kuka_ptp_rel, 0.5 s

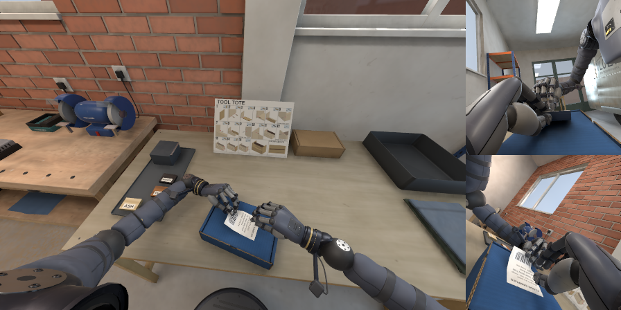R joints 13 53 -53 123 -31 13 71, 363 -16 115, 27 74 -62, 21 58 79, 12, tips 15 33 124, 21 60 125, 4 60 125, -13 60 121, -27 63 109. L joints 22 32 -36 81 -42 85 108, 383 73 106, -52 -75 -41, -17 56 -81, 0, tips 15 -40 124, 20 -50 126, 4 -53 125, -13 -53 121, -27 -49 110. Torso joints 719. Base. Head 11 43. Camera 131 17 616, 72 14 -68, 20 -98 0

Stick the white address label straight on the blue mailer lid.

R: PTP_REL {A1 -3.84, A2 -3.25, A3 1.07, A4 -3.17, A5 -0.60, A6 1.58, A7 -3.82}
R: GRIP(11.9)
L: PTP_REL {A1 0.06, A2 -0.03, A3 0.00, A4 -0.20, A5 0.04, A6 0.13, A7 -0.05}
L: GRIP(0.1)
L: SET_thumb({thumb_x 0.6, thumb_y 1.4, thumb_z 0.9})
L: SET_index({index_x 0.2, index_y 1.0, index_z -0.6})
